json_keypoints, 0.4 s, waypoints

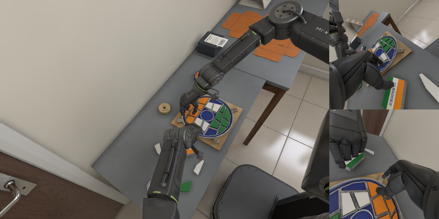R 517 -20 72, -15 15 -98, 73 68 -1, 18, tips 13 18 104, 13 60 105, 5 37 63, -8 34 56, -18 33 50. L 434 74 69, 1 2 -100, -2 100 2, 30, tips 12 -10 104, 12 -69 105, 5 -36 62, -8 -34 55, -17 -33 50. Base. Camera 301 350 757, 39 -40 -83, -81 -58 -9
{"right": {"points": [535.7, -37.9, 189.4, 503.7, -33.3, 72.3, 531.1, -7.5, 71.9], "thumb": [12.7, 18.5, 104.3], "index": [13.0, 60.3, 104.8], "middle": [5.4, 37.0, 62.8], "ring": [-8.2, 33.5, 55.6], "little": [-18.3, 32.8, 49.6]}, "left": {"points": [432.5, 71.9, 189.5, 433.6, 99.3, 70.0, 434.5, 49.1, 69.0], "thumb": [12.0, -9.7, 104.4], "index": [12.3, -69.0, 104.9], "middle": [5.4, -36.2, 62.0], "ring": [-7.9, -34.1, 55.3], "little": [-17.5, -33.1, 50.1]}, "base": [0.0, 0.0, 0.000]}

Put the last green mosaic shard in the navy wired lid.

{"right": {"points": [568.8, 88.4, 180.3, 529.4, 97.4, 65.8, 554.0, 125.7, 65.7], "thumb": [12.6, 18.1, 104.1], "index": [12.9, 59.5, 105.1], "middle": [5.4, 37.0, 62.9], "ring": [-8.0, 33.6, 54.6], "little": [-17.4, 33.0, 49.2]}, "left": {"points": [392.3, 187.7, 186.2, 409.9, 206.0, 66.2, 374.8, 169.9, 66.1], "thumb": [12.1, -9.5, 104.4], "index": [12.4, -69.1, 104.9], "ring": [-7.9, -34.2, 54.6], "little": [-18.2, -33.1, 49.4]}, "base": [0.5, -0.2, 0.000]}
